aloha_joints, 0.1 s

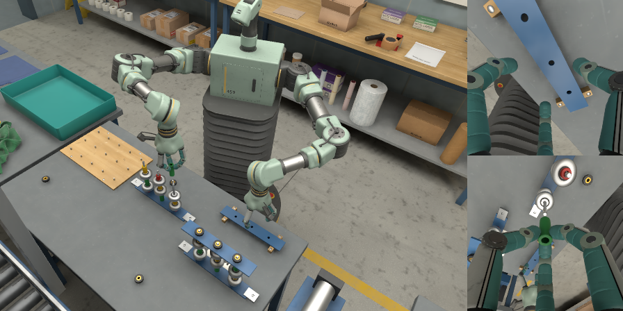R joints 110 27 -101 84 -107 110 43, 549 -142 249, 0 0 -100, -92 39 0, 12, tips 0 -15 146, 13 7 146, -11 7 146. L joints 87 31 -96 88 -123 98 4, 548 167 65, 0 0 -100, 92 -39 0, 77, tips 0 47 147, 40 -23 146, -40 -23 146. Torso joints 351. Base. Camera 1323 220 1136, -70 -13 -70, -24 97 5
[1.511, 0.547, -1.675, 1.532, -2.144, 1.719, 0.062, 0.54, 0.000, 0.047, 0.147, 0.040, -0.023, 0.146, -0.040, -0.023, 0.146, 1.925, 0.466, -1.767, 1.463, -1.875, 1.912, 0.747, 0.09, 0.000, -0.015, 0.146, 0.013, 0.007, 0.146, -0.011, 0.007, 0.146, 0.351, 0.000, 0.000, 0.000]

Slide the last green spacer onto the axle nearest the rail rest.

[1.511, 0.547, -1.675, 1.531, -2.144, 1.719, 0.062, 0.55, 0.000, 0.047, 0.147, 0.040, -0.024, 0.147, -0.040, -0.024, 0.146, 1.895, 0.470, -1.766, 1.477, -1.887, 1.886, 0.769, 0.00, 0.000, -0.008, 0.142, 0.003, 0.001, 0.141, 0.000, 0.002, 0.141, 0.351, 0.000, 0.000, 0.000]
